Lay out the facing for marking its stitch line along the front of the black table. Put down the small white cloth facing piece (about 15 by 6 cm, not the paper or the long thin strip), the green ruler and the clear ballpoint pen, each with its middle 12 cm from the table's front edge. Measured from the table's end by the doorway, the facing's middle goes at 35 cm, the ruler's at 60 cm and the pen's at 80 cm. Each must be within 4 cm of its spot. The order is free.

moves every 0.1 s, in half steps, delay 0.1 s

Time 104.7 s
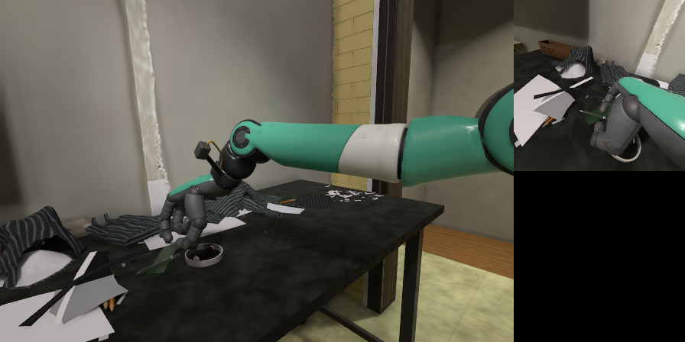C511 R456560372472591469427500568011t524536633i526580635m508554593

R454530504
R465536504
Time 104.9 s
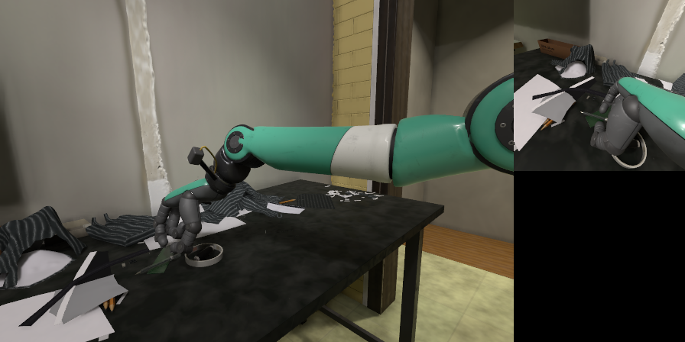C511 R452562372472591469427501568010t524536633i526580635m508554593

R483534503
R496528500
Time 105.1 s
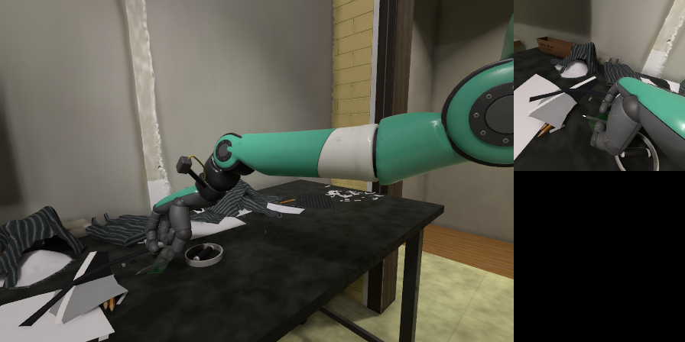C511 R448566373472591469427501568010t524536633i526580635m508554593

R499520498
R500510500
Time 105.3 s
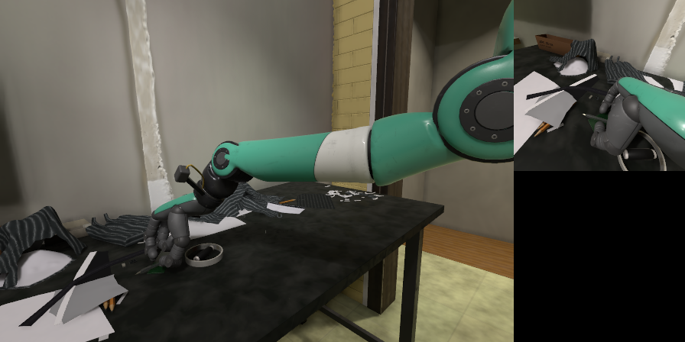C511 R447569373472591469427501568010t524536633i526580635m508554593

R500502500
hold
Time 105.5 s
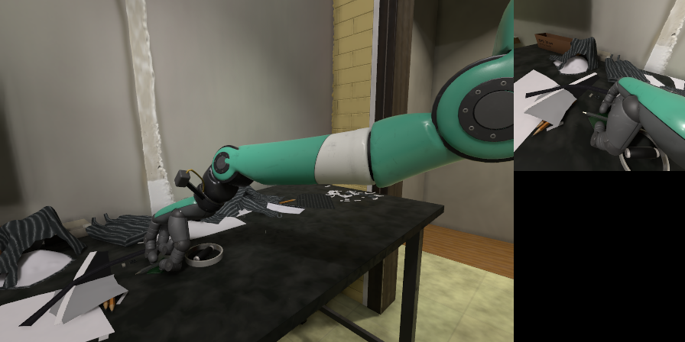C511 R447571373472591469427501568010t524536633i526580635m508554593

hold
R500504500
R500508500
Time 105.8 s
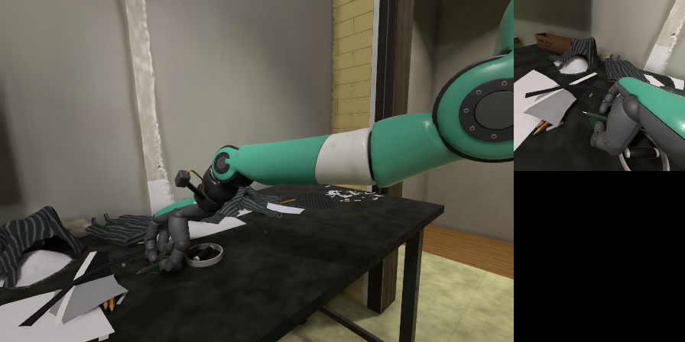C511 R447571373472591469427500568010t524537633i526580635m508554593

Rt500499501
hold
hold
